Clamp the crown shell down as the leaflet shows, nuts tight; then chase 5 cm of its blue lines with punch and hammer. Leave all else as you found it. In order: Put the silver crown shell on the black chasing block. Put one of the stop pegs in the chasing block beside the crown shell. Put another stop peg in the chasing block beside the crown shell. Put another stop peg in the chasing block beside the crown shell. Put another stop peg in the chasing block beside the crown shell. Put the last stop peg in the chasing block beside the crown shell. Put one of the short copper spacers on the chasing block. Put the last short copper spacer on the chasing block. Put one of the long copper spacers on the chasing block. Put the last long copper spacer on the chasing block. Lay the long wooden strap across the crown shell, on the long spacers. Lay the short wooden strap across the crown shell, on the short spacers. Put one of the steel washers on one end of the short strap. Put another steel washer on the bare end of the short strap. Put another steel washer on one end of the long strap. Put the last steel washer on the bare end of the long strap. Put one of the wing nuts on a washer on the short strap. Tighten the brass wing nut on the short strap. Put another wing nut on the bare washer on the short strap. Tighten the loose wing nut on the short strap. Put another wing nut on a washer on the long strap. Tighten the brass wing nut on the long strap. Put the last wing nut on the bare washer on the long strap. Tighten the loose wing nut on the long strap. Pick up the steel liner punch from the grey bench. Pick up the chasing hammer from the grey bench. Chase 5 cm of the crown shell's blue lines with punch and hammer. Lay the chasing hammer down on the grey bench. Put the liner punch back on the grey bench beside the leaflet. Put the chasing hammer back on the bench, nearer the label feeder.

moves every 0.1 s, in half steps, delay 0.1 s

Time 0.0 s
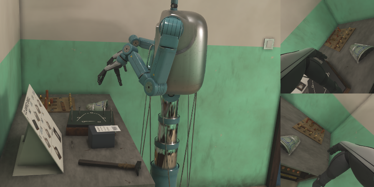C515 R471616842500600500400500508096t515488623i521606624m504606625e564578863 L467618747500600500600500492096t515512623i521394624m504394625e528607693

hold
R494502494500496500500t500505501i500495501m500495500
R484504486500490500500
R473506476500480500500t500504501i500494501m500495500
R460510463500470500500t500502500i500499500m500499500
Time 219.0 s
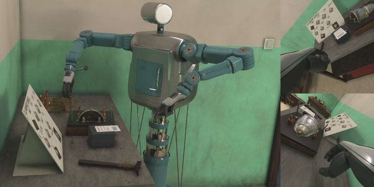C515 R405640751501600499484499401032t515523624i521570626m504571625e420568841 L543635650500600500587500549000t533422595i529390621m505460564e631561677

R406512552
R406512552501498503500
R408514552
R411516549
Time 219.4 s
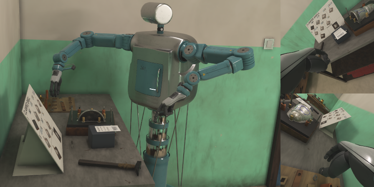C515 R387642760501600499484499401032t515523624i521570626m504571625e421569844 L543635650500600500587500549000t533422595i529390621m505460564e631561677

R419520544e490508475
R445528530
R472530514
R492522506
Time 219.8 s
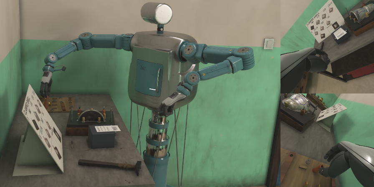C515 R370647770500600499485499401032t515523624i521570626m504571625e419572839 L543635650500600500587500549000t533422595i529390621m505460564e631561677

R497508501
R500502500
hold
hold
R501514498t500506500i500493500m500495500
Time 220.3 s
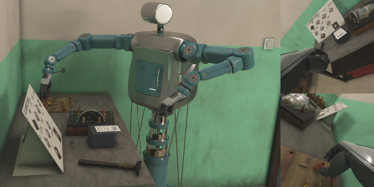C515 R370649770500600500485500401032t515523624i521570626m504571625e419573838 L543635650500600500587500549000t533422595i529390621m505460564e631561677

R499528496
R499532496502500501500t500505500i500493499m500495500
R499526497t500505500i500493499m500495500
R501516498t500504500i500494500m500495500
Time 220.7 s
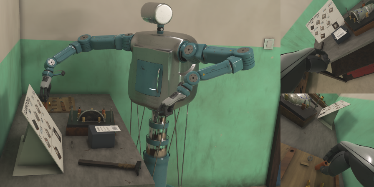C515 R370654769500600500485500401021t515529624i521563626m504566625e419575836 L543635650500600500587500549000t533422595i529390621m505460564e631561677

R500508500t500504500m500495500
Rt500499500i500501500m500495500
Rt500499500m500495500
R500502500m500495500
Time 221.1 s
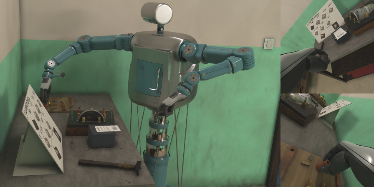C515 R370656769500600500485500401014t515531625i521559626m504559625e418576835 L543635650500600500587500549000t533422595i529390621m505460564e631561677

Rm500495500
Rt501505499i500498499m500499499
Rt501509498i500495499
Ri500496499
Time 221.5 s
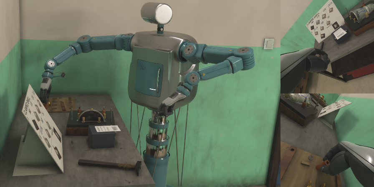C515 R370656769500600500485500401012t515531625i521559625m504556626e418576835 L543635650500600500587500549000t533422595i529390621m505460564e631561677

Rt500507498m500498499
Rt500507498i499495499m500497499
R500490500t500508497i499494498m500496498
R500470500t500509498
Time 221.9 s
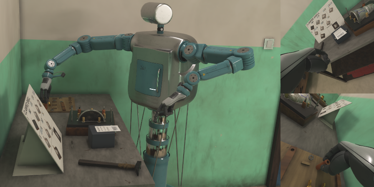C515 R370656769500600501485500401010t515533624i521559625m504557625e418576835 L543635650500600500587500549000t533422595i529390621m505460564e631561677

R507446487
R519430469501500498500
R536432445t500510497i500494498m501496499
R549448426t500512496i500493497e493470485
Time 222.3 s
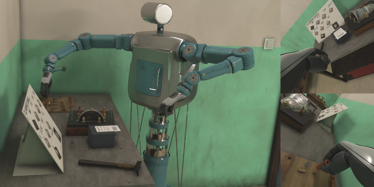C515 R373644765500600501485501401010t515533625i521558625m504557625e419572838 L543635650500600500587500549000t533422595i529390621m505460564e631561677

R556462413t500513496i500492497m501495498
R559466410
R559468410t501512496
R558468412498502499500e489474452
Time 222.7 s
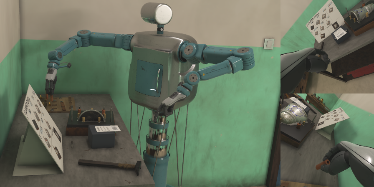C515 R385636747500600501485501401009t515533624i522558625m505557625e417567833 L543635650500600500587500549000t533422595i529390621m505460564e631561677

R558466412
R559466410
R559468410
R559466410e499470425
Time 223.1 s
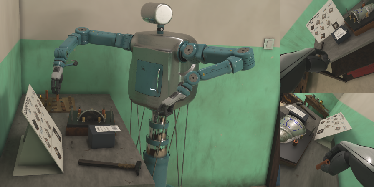C515 R397629728500600501484501401009t515533624i522558625m505557625e415562821 L543635650500600500587500549000t533422595i529390621m505460564e631561677

R558466412
R558466412500502500500
R558468412
R559466410
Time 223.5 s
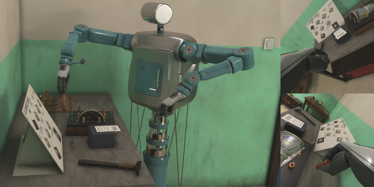C515 R410622709501600501483501401009t515533624i522558625m505557625e415556805 L543635650500600500587500549000t533422595i529390621m505460564e631561677

R558468412e523478417
R555470415e528480419
R545486433500500500500e526490433
R527512459
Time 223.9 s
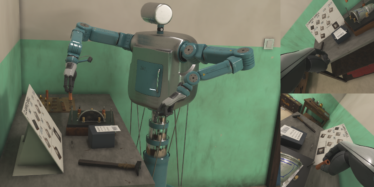C515 R422616691501600501483501401009t515533624i522558625m505557625e420552787 L543635650500600500587500549000t533422595i529390621m505460564e631561677

R513524481
hold
hold
hold
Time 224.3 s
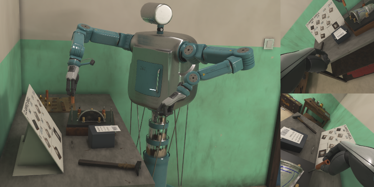C515 R424619687501600501483501401009t515533624i522558625m505557625e423553781 L543635650500600500587500549000t533422595i529390621m505460564e631561677

R497502501
R497508501
R497510501
R499510502498500499500
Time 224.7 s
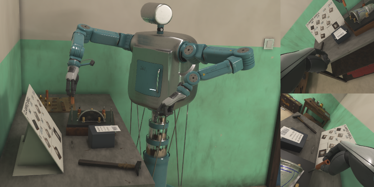C515 R424620687501600501483501401009t515533624i522558625m505557625e422554781 L543635650500600500587500549000t533422595i529390621m505460564e631561677

R499510502
R500510500
R498506499499500502500
R498504499
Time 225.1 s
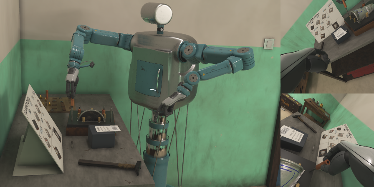C515 R424622688501600500483500401009t515533624i522558625m505557625e422555781 L543635650500600500587500549000t533422595i529390621m505460564e631561677

R500504500
hold
R500506500
R500510500
R500500500
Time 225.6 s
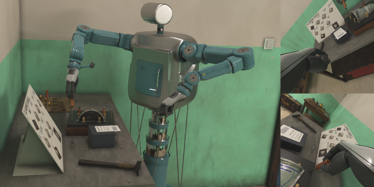C515 R424623687500600500483500401009t515533624i522558625m505557625e422555781 L543635650500600500587500549000t533422595i529390621m505460564e631561677

hold
hold
hold
hold
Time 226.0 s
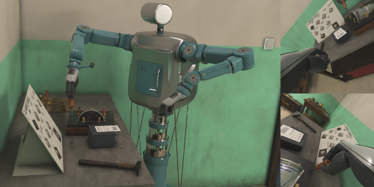C515 R424623687500600500483500401009t515533624i522558625m505557625e422555781 L543635650500600500587500549000t533422595i529390621m505460564e631561677

hold
R500500500
R502498501
R501498503497500501500
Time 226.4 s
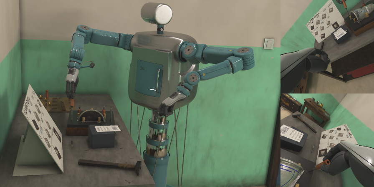C515 R424623687500600500483500401009t515533624i522558625m505557625e422555781 L543635650500600500587500549000t533422595i529390621m505460564e631561677

hold
R500500500497500501500
R501502498
R500504500
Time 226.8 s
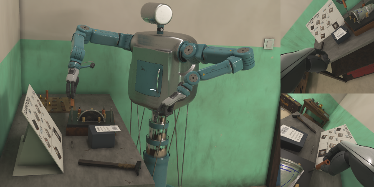C515 R424623688499600498483498401009t515533624i522558625m505557625e422555782 L543635650500600500587500549000t533422595i529390621m505460564e631561677

R500506500
R500506500
R500500500
hold
hold
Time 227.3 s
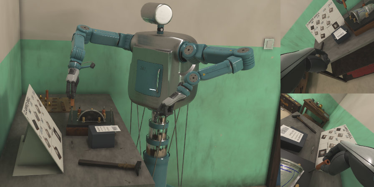C515 R424623688499600498483498401009t515533624i522558625m505556625e422555782 L543635650500600500587500549000t533422595i529390621m505460564e631561677

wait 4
R500500500
R502498501
hold
R500500500
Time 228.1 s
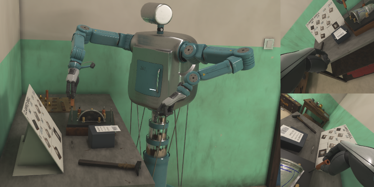C515 R424623688499600498483498401009t515533624i522558625m505557625e422555782 L543635650500600500587500549000t533422595i529390621m505460564e631561677

R500502500
R500504500
R500506500
R500506500
R500500500
Rt502512497i499491497
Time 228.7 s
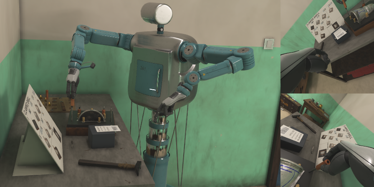C515 R424623688499600498483498402009t515533624i522558625m505556625e422555782 L543635650500600500587500549000t533422595i529390621m505460564e631561677

hold
hold
hold
hold
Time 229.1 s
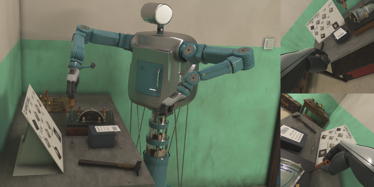C515 R424623688499600498483498401009t516532624i522557625m505556625e422555782 L543635650500600500587500549000t533422595i529390621m505460564e631561677

hold
R496500499
R495498496
R495498496
R499500497
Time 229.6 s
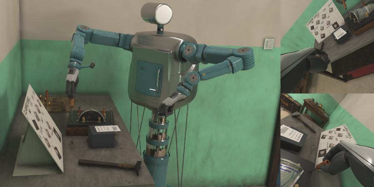C515 R424623687499600498483498401009t516532625i522557625m505556625e422555782 L543635650500600500587500549000t533422595i529390621m505460564e631561677

R500502500
R502504501
R500506500
R500508500
